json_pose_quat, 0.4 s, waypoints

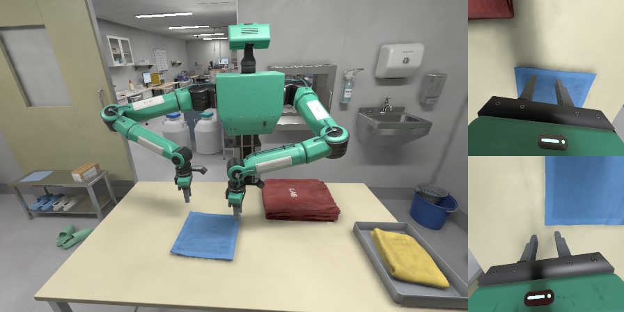R 351 -316 98, 0 0 -100, 100 0 0, 36. L 483 -89 95, 0 0 -100, 96 -27 0, 40. Base. Camera 1180 -108 679, -91 1 -42, 3 100 -4
{"right": {"position": [0.351, -0.316, 0.098], "rotation": [0.003, -0.707, -0.707, 0.000], "gripper": 0.036}, "left": {"position": [0.483, -0.089, 0.095], "rotation": [0.001, -0.795, -0.606, -0.001], "gripper": 0.040}, "base": [0.000, 0.000, 0.000]}

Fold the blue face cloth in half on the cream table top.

{"right": {"position": [0.486, -0.336, 0.084], "rotation": [0.018, -0.743, -0.669, 0.017]}, "left": {"position": [0.571, -0.118, 0.079], "rotation": [0.018, -0.776, -0.630, 0.015]}}
